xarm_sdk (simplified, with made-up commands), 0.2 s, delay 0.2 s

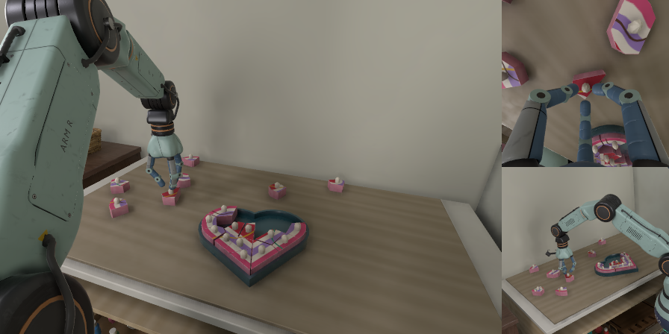R 357 -465 72, -1 -1 -100, -76 -65 1, 25, tips 0 -20 147, 18 10 146, -17 10 147. Base. Camera -280 -14 452, 55 -73 -40, -79 -61 2
arm.set_servo_cartesian([357.3, -464.9, 71.9, 179.5, 0.0, -49.3])
arm.set_gripper_position(149)
arm.move_thumb(0.0, -20.3, 146.7)
arm.move_index(18.1, 10.3, 146.3)
arm.move_middle(-17.5, 10.2, 147.0)
base.move(0.0, 0.0, 0.0)

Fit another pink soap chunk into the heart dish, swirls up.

arm.set_servo_cartesian([356.7, -465.4, 60.7, 179.6, -0.2, -49.4])
arm.set_gripper_position(145)
arm.move_thumb(0.0, -20.2, 146.7)
arm.move_index(17.1, 10.4, 146.4)
arm.move_middle(-17.4, 10.1, 147.0)
